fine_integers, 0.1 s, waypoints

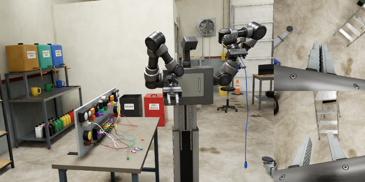R 528 -140 1272, 88 0 -48, 0 -100 0, 33. L 432 273 1453, 68 18 -71, 26 -97 0, 3. Base. Camera 1857 -240 1584, -98 -8 -17, -7 100 -5
52813,-13967,127233,26953,-10,16079,3324,43250,27257,145341,-27919,-3618,-11548,313,0,0,0

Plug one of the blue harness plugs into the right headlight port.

52775,-13940,127275,26955,-11,16079,3324,43274,27251,145399,-27889,-3587,-11611,419,-614,0,0
